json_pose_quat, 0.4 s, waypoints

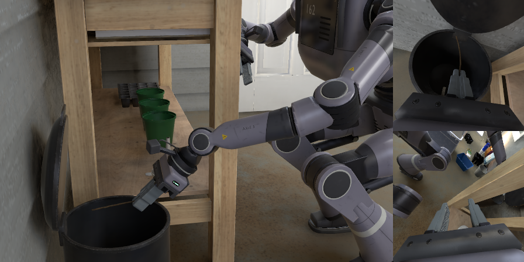R 307 -161 322, 7 76 -64, 69 43 58, 46. L 669 280 138, 70 -11 -71, 0 -99 15, 3. Camera 716 1249 641, -17 -93 -32, -98 18 0
{"right": {"position": [0.307, -0.161, 0.322], "rotation": [0.129, -0.350, -0.836, -0.403], "gripper": 0.046}, "left": {"position": [0.669, 0.280, 0.138], "rotation": [0.070, 0.924, 0.029, 0.375], "gripper": 0.003}}

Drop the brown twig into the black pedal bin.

{"right": {"position": [0.307, -0.160, 0.322]}, "left": {"position": [0.668, 0.280, 0.138], "gripper": 0.043}}
